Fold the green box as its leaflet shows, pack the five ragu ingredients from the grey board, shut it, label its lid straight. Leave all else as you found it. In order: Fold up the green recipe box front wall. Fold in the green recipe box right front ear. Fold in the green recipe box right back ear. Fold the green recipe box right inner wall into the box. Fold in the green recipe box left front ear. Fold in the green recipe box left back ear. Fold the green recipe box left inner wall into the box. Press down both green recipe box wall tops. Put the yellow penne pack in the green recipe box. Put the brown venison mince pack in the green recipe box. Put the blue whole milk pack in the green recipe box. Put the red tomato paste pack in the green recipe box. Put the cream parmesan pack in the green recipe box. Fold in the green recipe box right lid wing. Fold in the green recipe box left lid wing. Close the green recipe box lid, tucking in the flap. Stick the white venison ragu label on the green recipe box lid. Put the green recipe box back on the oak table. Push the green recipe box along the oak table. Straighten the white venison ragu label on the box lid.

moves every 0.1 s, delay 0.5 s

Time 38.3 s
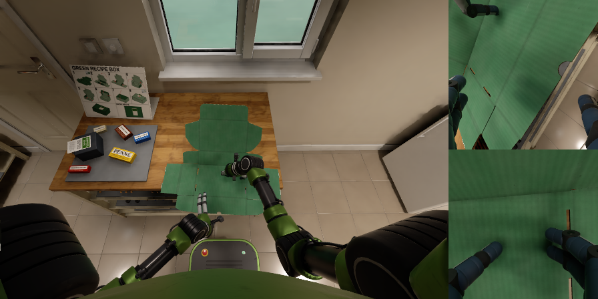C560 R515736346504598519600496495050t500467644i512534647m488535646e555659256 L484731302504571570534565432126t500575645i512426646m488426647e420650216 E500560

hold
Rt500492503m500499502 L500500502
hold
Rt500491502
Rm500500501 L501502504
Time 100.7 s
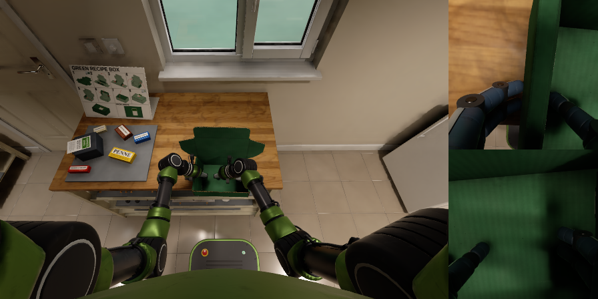C560 R507736342503598517600498498080t500451646i512547647m488548647e554659255 L465736342500599514600500498029t500539646i512493647m488493647e447659252 E500560

Rm500494500 L498499500t500482494i500523488m500522489
Rm500493500 L497499500i500523489m500522489
L496499500
hold
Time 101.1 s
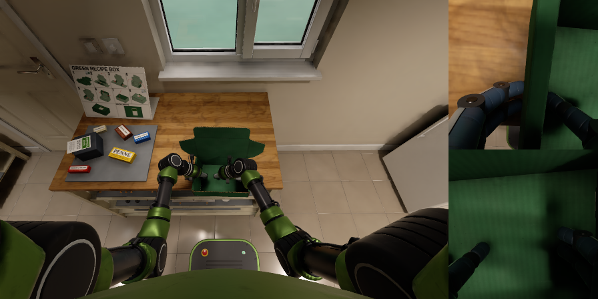C560 R507736342503598517600498498079t500452646i512547647m488548647e554659255 L465737342500599514600501498010t500524642i512497645m488497644e448659252 E500560

L498500500t500483494i500519488m500518489
hold
hold
R504492496 L499502500
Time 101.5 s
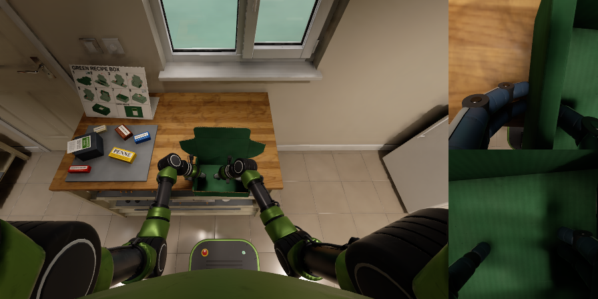C560 R507736342502598517600498499079t500451646i512547647m488548647e554659255 L464737342500599514600500498003t500522642i512501645m488501644e447659252 E500560

R505473494500501496500 L500503500
R505451492m500498500 L500505500
R503436492501501498500t500501499m500503500 L500506500
R501436491m500505500 L500506499
R498442494 L499506500
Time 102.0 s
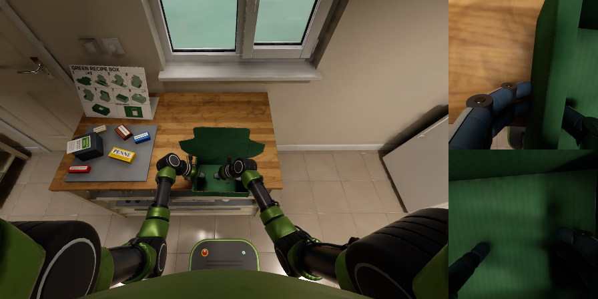C560 R507736341503598517600497499079t500450646i512547647m488545647e554659254 L463737342500599514600500498003t500523643i512502645m488502644e447659252 E500560

R492457503499500500500 L495503502
R486472511498499501500 L489501505
R480485518497499501500 L478500511
R477492521497499502500 L467500517500499501500
